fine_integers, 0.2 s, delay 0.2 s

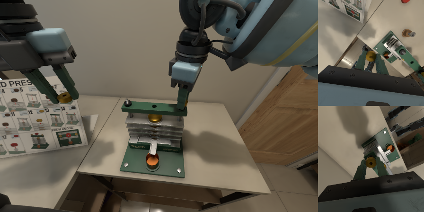R 446 -41 252, 0 0 -100, -93 36 0, 28. L 376 241 306, 0 0 -100, 48 -88 0, 27. Base. Head 5 42. Camera 200 8 450, 74 7 -67, 9 -100 0
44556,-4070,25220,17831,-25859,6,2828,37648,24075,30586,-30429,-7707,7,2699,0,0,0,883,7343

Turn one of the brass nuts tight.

44562,-4105,25273,17880,-25840,-8,1938,42305,16709,31416,-28973,-12037,-57,1710,-17,-4,0,882,7337
